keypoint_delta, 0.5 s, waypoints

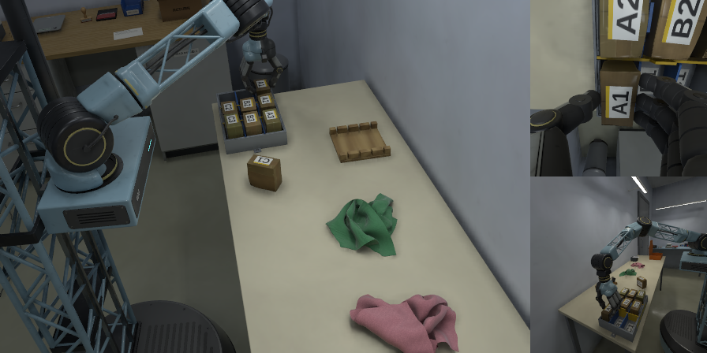R -95 921 1730, -3 100 -1, -99 -3 -16, 48, tips 0 -37 176, 30 34 178, 0 34 178, -30 34 178. Camera 1019, -5 61 79, 100 9 0

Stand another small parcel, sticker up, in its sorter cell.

R501471493509501500488500501t500493500i500506500m500506500r500506500
